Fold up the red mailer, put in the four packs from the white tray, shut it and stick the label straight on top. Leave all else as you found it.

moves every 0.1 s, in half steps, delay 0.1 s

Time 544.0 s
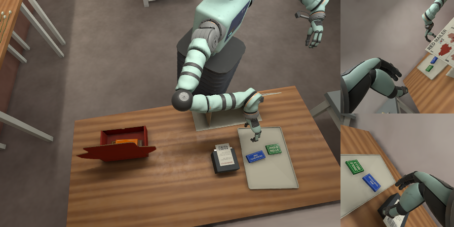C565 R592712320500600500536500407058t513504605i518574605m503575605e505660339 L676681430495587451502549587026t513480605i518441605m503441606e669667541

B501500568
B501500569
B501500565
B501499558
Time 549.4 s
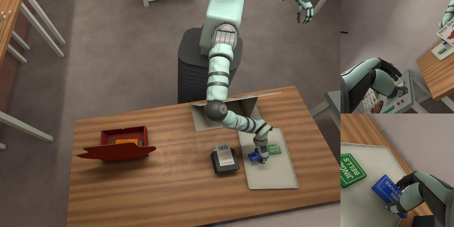C565 R610748300500600500529500404039t513514605i517565605m503565605e540668330 L680680471513587452472549582026t513480605i518441605m503441606e634667574

R508382512502496499500i500497500
R527400538502488499500t500508499i500496500
R547422563500480500500t500510499i500494500m501497500
R561442579500474500500
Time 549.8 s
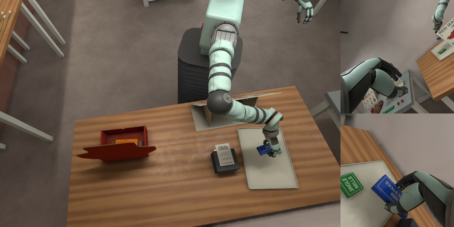C565 R615725306501600500534500406039t513514604i518565605m503566605e539649328 L680680472513587452472549582026t513480605i518441605m503441606e634667574

R566456588501472502500
R566462590500472500500t500508499
R566462588502472499500t500507499i499495499m500497499
R556466579502474499500t500506499i499496499
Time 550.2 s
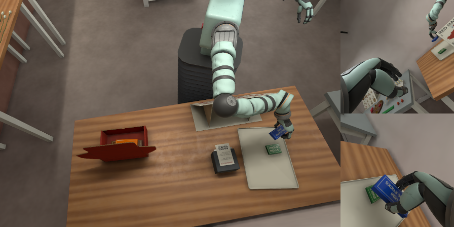C565 R630716325500600499553500415039t513514604i518565606m504566606e545653327 L680680472512587452472549582026t513480605i518441605m503441606e634667574

R546470567500478500500t501505499
R532480547500486500500i500497500
R519486528501492497500t501509499i500496499
R508492512t500511499i500494500
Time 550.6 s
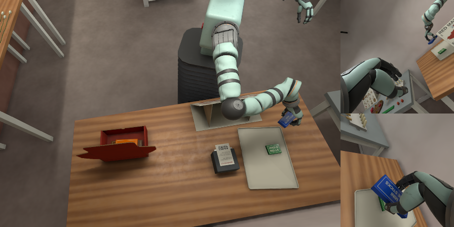C565 R639711337500600500565500424039t513513604i518565605m504565605e554660327 L680680472512587452472549582026t513480605i518441605m503441606e634666574

Ri500494499m500497499
hold
Rt500508499
Rt500507499i500495499
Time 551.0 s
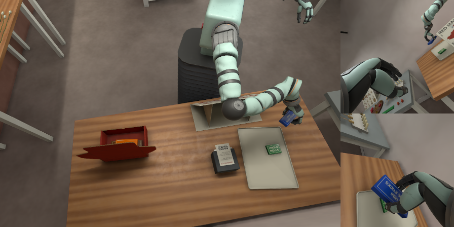C565 R640711338500600500565500424039t513514604i518565605m504565605e555661327 L680680472513587452472549582026t513480605i518441605m503441606e634666574

Ri500496500 B500500496
B500500488
Rt501508499 B500499479
B500499471
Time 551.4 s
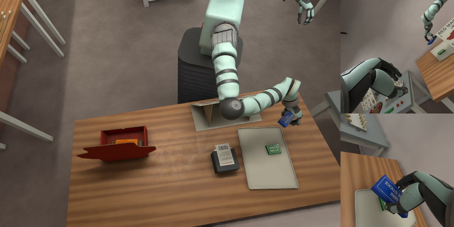C565 R637711336500600500563500423039t513514604i518565605m504565605e553661327 L680680469511587452474549583026t513480605i518441605m503441606e635667573

B499499464
B499499456
B499499449
B499499443
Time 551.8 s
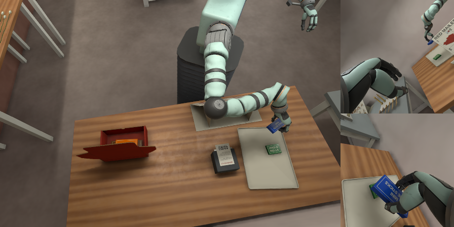C565 R620711328501600500553500415039t513514604i518565605m504565605e538661328 L679680454505587451485549586026t513480605i518441605m503441606e647666564

B499499437
B500498432
B500498429
B499498426
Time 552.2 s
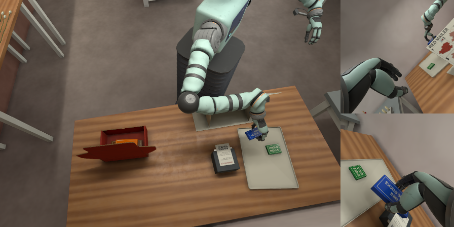C565 R592711318501600500535500406039t513514604i518565605m504565605e512661335 L675680430495587451502549587026t513480605i518441605m503441606e665667545

B499498423
B499498421
B499498420
B499498421
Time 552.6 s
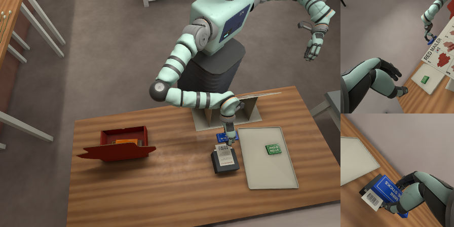C565 R555711314501600500512500401039t513514604i518565605m504565605e482661350 L663680403484587453523549584026t513480605i518441605m503441606e681666518

B499498423
B498498425
B499498427
Rt500507499 B499499431
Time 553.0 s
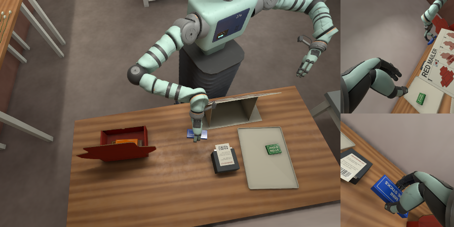C565 R520711320501600500487500401039t513514604i518565605m504565605e457661372 L645680380473587459542549576026t513480605i518441605m503441606e690666487

B499499436
B499499442
B499499448
B500499455
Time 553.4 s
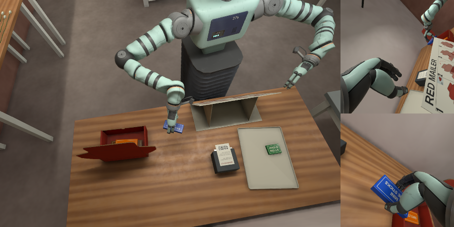C565 R493711330501600500468500405039t513514604i518565605m504565605e441661395 L627680365465587465556549566026t513480605i518441605m503441606e692666460

B500499462
B500499469
B500499477
B500499486
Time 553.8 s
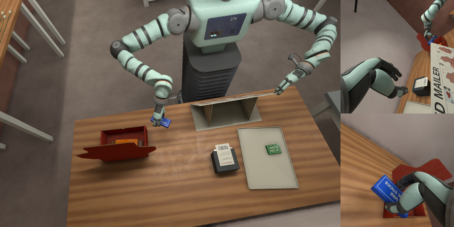C565 R478711339500600500458500409039t513514604i518565605m504565605e433661410 L616680358462587469563549560026t513480605i518441605m503441606e691667443

hold
hold
hold
hold
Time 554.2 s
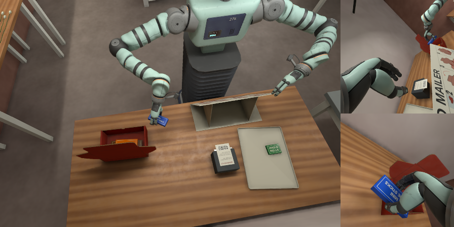C565 R476711340500600500456500410039t513514604i518565605m504565605e432661413 L614680357461587470564549558026t513480605i518441605m503441606e690666440

hold
hold
R482506495500494500500
R458516488500488500500
R430528478500480500500
